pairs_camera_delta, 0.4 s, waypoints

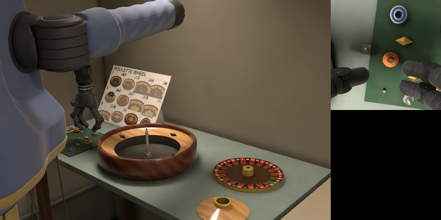R -338 85 1837, 3 95 32, -80 -17 58, 43, tips 0 -35 161, 15 31 160, -15 31 160. Base. Camera 716, -3 -95 -31

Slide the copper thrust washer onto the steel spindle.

position x=-7 y=+15 z=+10 rotation rx=-0.1 ry=-1.4 rz=-0.4 grip=-3 thumb thumb_x=+0 thumb_y=+2 thumb_z=-2 index index_x=+0 index_y=-1 index_z=+0 middle middle_x=+0 middle_y=-1 middle_z=+0 | base forward=+0 left=+0 turn_left=+0.0
